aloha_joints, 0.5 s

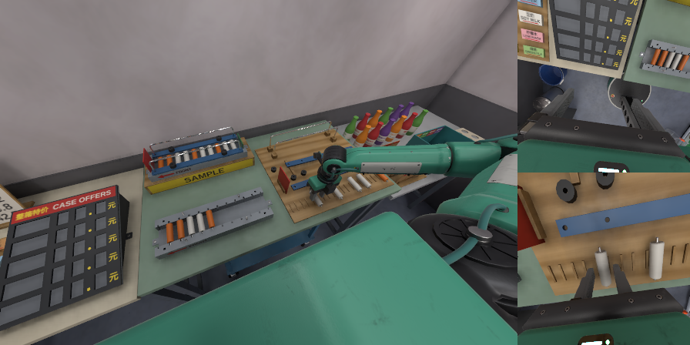R joints 64 81 -92 127 -110 71 50, 385 -390 878, 0 1 -100, -1 -100 -1, 35. L joints 19 104 -1 132 112 -95 41, 352 413 1173, 0 0 -100, 0 -100 0, 110. Torso joints 689. Base. Head -22 50. Camera 124 -29 1476, 60 -24 -77, -37 -93 0
[0.330, 1.810, -0.013, 2.306, 1.957, -1.651, 0.711, 1.00, 1.125, 1.419, -1.604, 2.217, -1.920, 1.236, 0.865, 0.32, 0.689, 0.000, 0.000, 0.000, -0.384, 0.871]

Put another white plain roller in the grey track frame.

[0.330, 1.810, -0.013, 2.306, 1.958, -1.651, 0.711, 1.00, 1.103, 1.407, -1.614, 2.202, -1.944, 1.212, 0.872, 0.32, 0.689, 0.000, 0.000, 0.000, -0.383, 0.871]
